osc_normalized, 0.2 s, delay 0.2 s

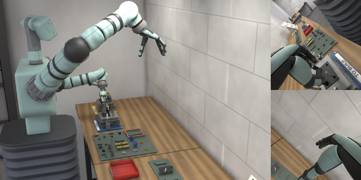R 485 -282 1465, 0 0 -100, 100 0 0, 81, tips 13 -10 103, 18 89 104, 3 90 105. L 350 380 1016, -3 -7 -100, -3 100 -7, 10, tips 14 -23 91, 15 -55 92, 5 -36 62. Base. Camera 85 -1639 1756, 22 93 -30, 97 -24 -3

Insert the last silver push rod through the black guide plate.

[-0.001, -0.002, 0.000, 0.000, 0.000, 0.000, -1.00, 0.000, 0.000, 0.000, 0.000, 0.000, 0.000, 0.000, 0.000, 0.000, -0.013, -0.274, 0.000, 0.010, -0.011, -0.001, 0.73, 0.000, 0.000, 0.000, 0.000, 0.000, 0.000, 0.000, 0.000, 0.000, 0.000, 0.000, 0.000]
